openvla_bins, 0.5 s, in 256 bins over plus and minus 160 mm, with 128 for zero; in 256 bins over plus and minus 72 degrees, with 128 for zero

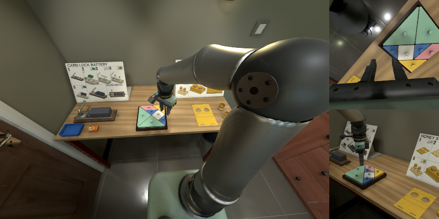R 3 8 625, 0 66 75, -78 -47 41, 36. Camera 651, 0 -66 -75

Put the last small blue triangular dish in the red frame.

128 129 128 128 128 128 82
